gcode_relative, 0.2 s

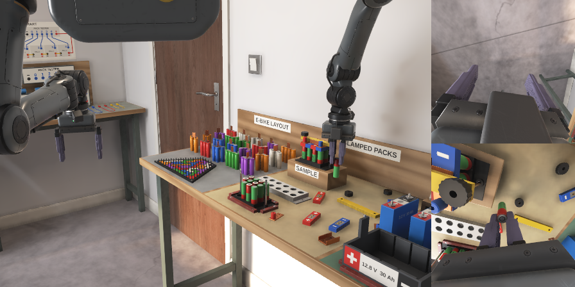R 240 -600 117, 0 0 -100, -62 -79 0, 17. L 261 187 184, 0 0 -100, 0 -100 0, 94. Base. Camera -907 2 523, 95 -17 -27, -18 -98 -2

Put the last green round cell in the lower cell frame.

T1 G91 G1 X1.8 Y27.4 Z43.5 A-0.1 B0.4 C-6.1 S8.9
